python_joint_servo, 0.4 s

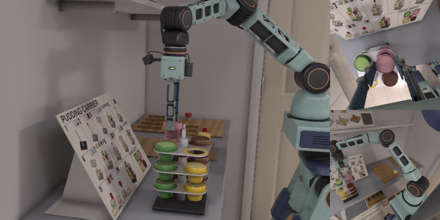R joints -6 49 58 75 -41 78 65, 485 359 227, 1 0 -100, -3 -100 0, 53. Torso joints 407. Base. Camera 368 1407 474, 13 -97 -20, -99 -14 3
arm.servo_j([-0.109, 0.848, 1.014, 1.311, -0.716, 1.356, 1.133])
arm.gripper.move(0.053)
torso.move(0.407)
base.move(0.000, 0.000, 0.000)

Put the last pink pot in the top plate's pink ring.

arm.servo_j([-0.108, 0.872, 0.982, 1.365, -0.733, 1.281, 1.151])
arm.gripper.move(0.043)
